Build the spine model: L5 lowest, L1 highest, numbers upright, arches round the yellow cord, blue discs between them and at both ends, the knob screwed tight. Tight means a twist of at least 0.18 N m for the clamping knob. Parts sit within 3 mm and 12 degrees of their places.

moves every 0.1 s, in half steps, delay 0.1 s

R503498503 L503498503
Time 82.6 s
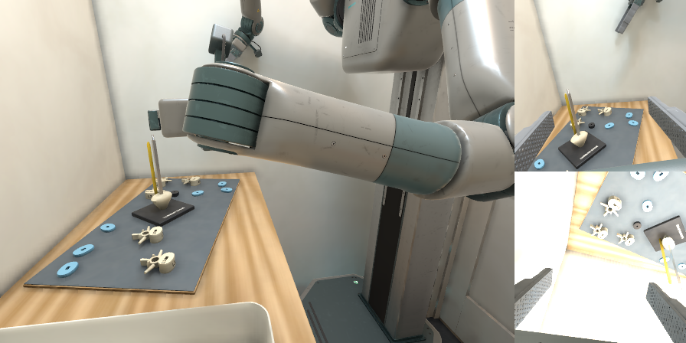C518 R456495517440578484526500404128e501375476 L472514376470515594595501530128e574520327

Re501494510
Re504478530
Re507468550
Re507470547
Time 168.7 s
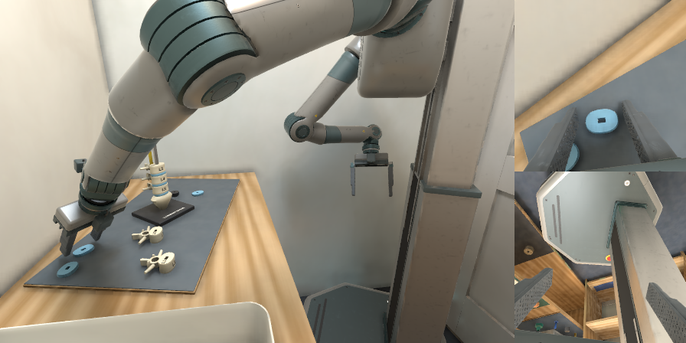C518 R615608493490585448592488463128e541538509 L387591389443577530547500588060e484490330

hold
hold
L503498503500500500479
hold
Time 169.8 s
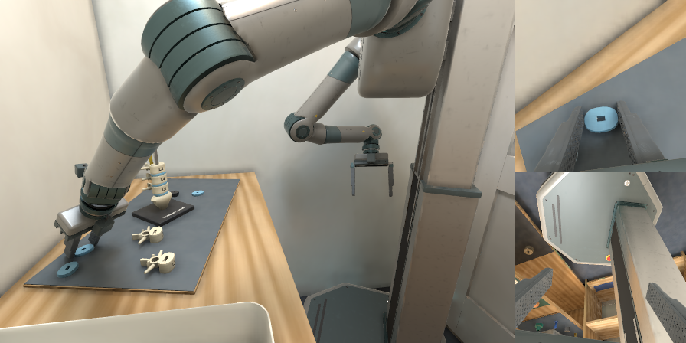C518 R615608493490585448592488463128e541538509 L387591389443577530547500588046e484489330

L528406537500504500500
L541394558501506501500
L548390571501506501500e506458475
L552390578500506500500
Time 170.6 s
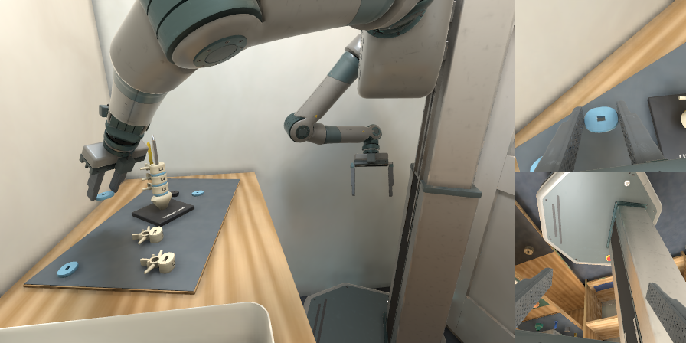C518 R615608493490585448592488463128e541538510 L399558408444576533551500586046e486477322

L544378561500502500500e490460501
L545378562e484460510
L547382567500502500500e479462518
L552396578500502500500e473470527
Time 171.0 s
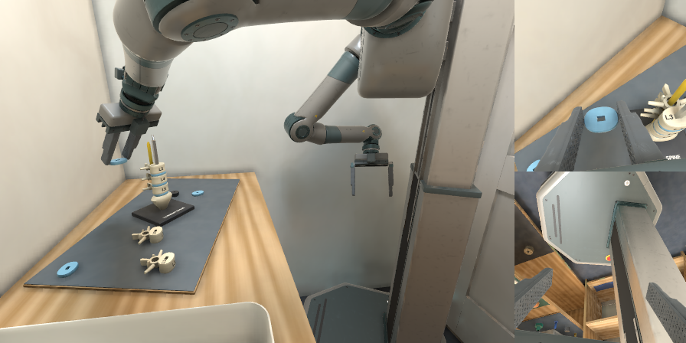C518 R615608493490585448592488463128e541538509 L406538418445576533552500586046e484470323

L556412591500504500500
L562438599
L561462601
L547494575500502500500
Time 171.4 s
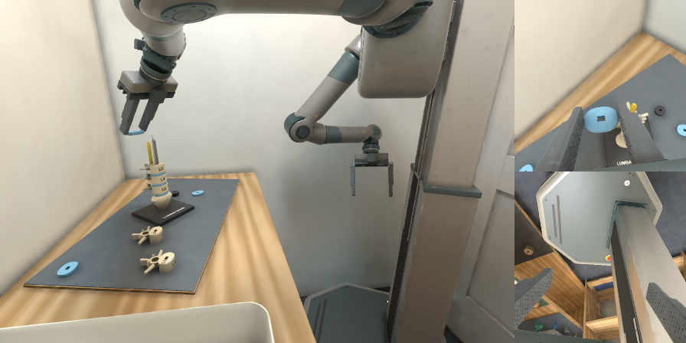C518 R615608493490585448592488463128e541538509 L415524433445576534553500585046e478468331

L528518545
L513524516
hold
hold
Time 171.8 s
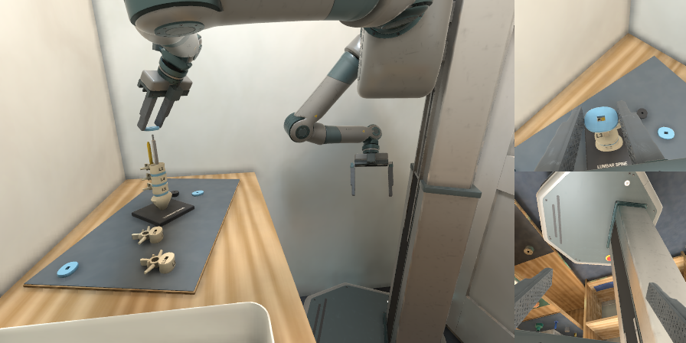C518 R615608493490585448592488463128e541538509 L420526440445576535554500584046e476471334

hold
hold
L503498503
L503502503
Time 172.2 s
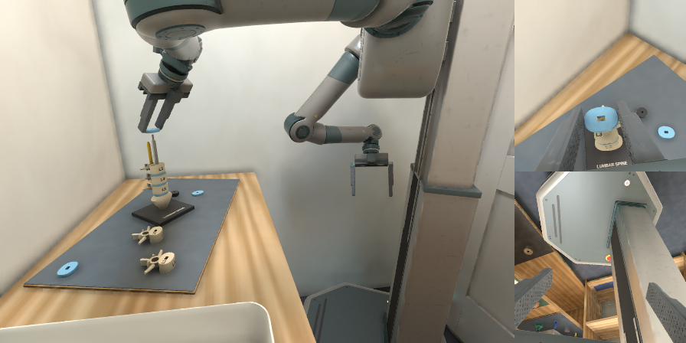C518 R615608493490585448592488463128e541538509 L420527440445576535554500584046e476471334

L501506501
L501508501
L503510500
L504510501
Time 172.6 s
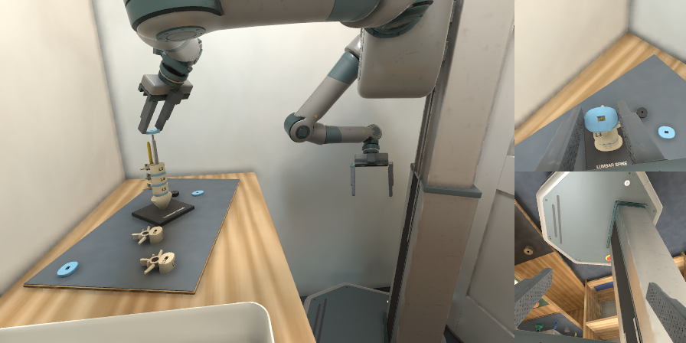C518 R615608493490585448592488463128e541538509 L420528440445576535554500584046e476471335

L504510501e497498506
L504510501e497498506
L501510501
L503510500499500499500
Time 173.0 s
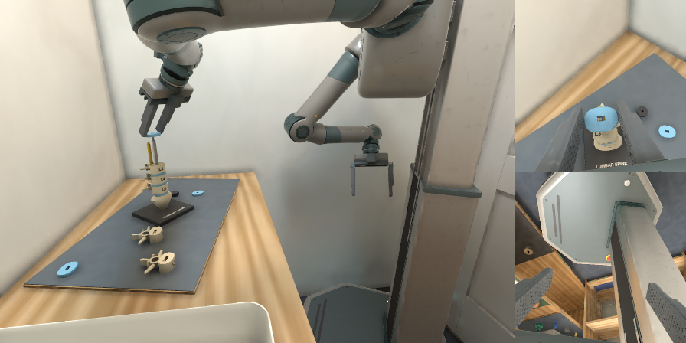C518 R615608493490585448592488463128e541538509 L420530440445576535554500584046e476471335

L503510500
L504510501
L504510501500500500500
L504510501
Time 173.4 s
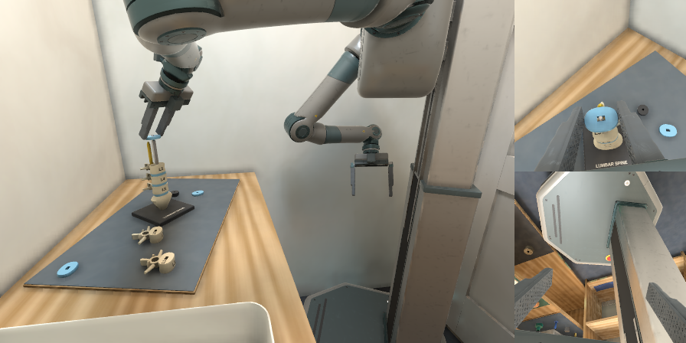C518 R615608493490585448592488463128e541538509 L420532440446577534554500584046e476472335

L503510500
hold
hold
hold
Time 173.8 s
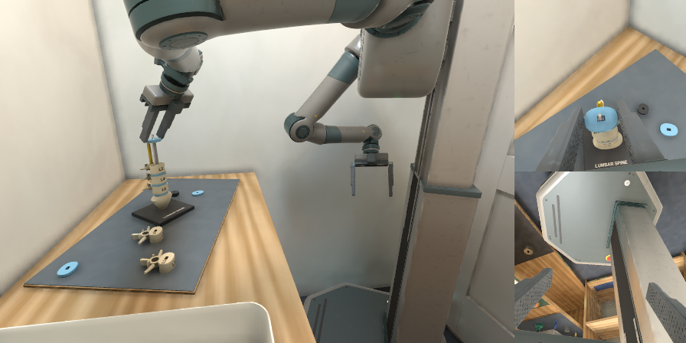C518 R615608493490585448592488463128e541538509 L420534440446577535554500584046e476473335

hold
L503508503
L503524503
L503546503
L503562500
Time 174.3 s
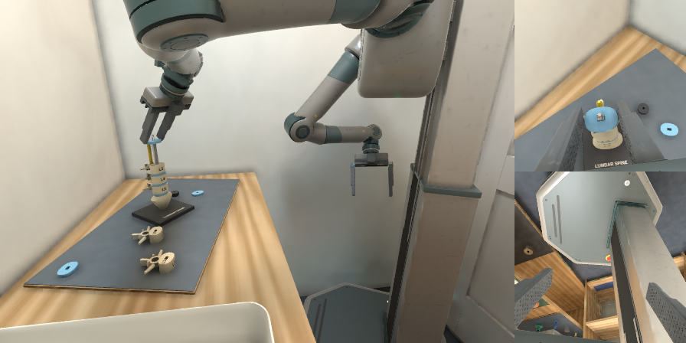C518 R615608493490585448592488463128e541538509 L420536440446577534554500584046e476475336

L503566500
L504562501
L504548501
L503534503500500500514e499514507
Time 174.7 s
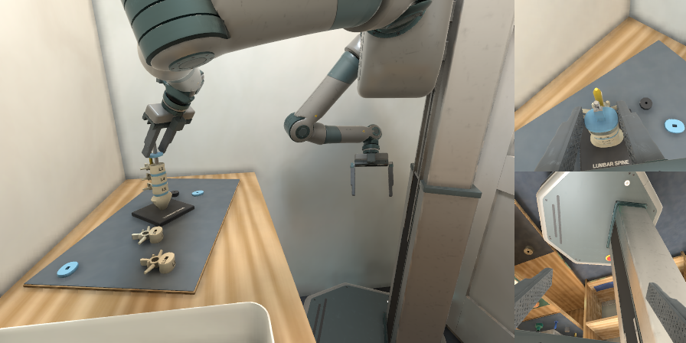C518 R615608493490585448592488463128e541538509 L420548440446577534554500584046e477481336

L503518500
L501506501
hold
hold
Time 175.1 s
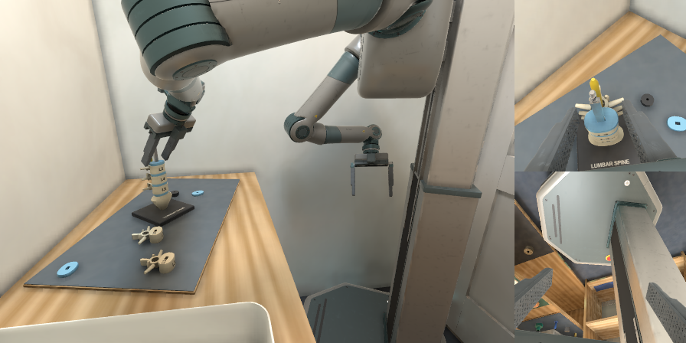C518 R615608493490585448592488463128e541538509 L420551440446577534554500584060e477482337

hold
L517496492
L531496480500498500500
L550508459500490500500
L557524441499480499500
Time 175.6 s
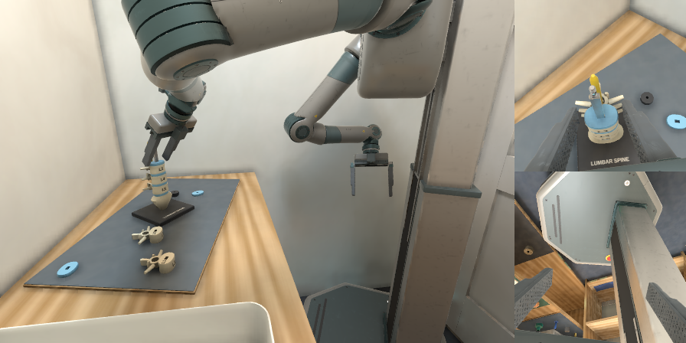C518 R615608493490585448592488463128e541538509 L422551439446577534553500585060e479482334

L551546429497468497500e525526475
L537562427497460494500e518528487
L520568424496456493500
L510570422497456492500
